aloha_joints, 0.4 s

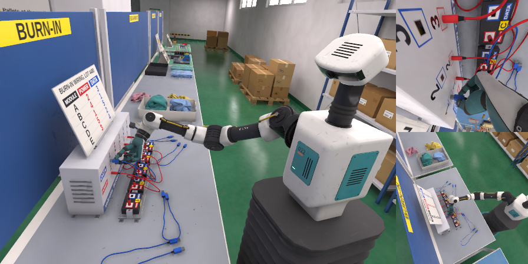R joints 37 45 63 81 -79 131, 602 -473 1025, 81 58 -4, -11 9 -99, 0, tips 14 37 124, 16 57 126, 7 46 62, -10 43 55, -22 42 50. Torso joints 402. Base. Camera 582 451 1619, -31 -84 -44, -95 31 8
[0.642, 0.792, 1.104, 1.407, -1.377, 2.286, 0.00, 0.014, 0.037, 0.124, 0.016, 0.057, 0.126, 0.007, 0.046, 0.062, -0.010, 0.043, 0.055, -0.022, 0.042, 0.050, 0.402, 0.000, 0.000, 0.000]

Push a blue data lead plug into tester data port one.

[0.670, 0.779, 1.072, 1.390, -1.386, 2.272, 0.00, 0.018, 0.063, 0.112, 0.021, 0.030, 0.113, 0.007, 0.045, 0.063, -0.011, 0.043, 0.055, -0.021, 0.042, 0.051, 0.402, 0.000, 0.000, 0.000]
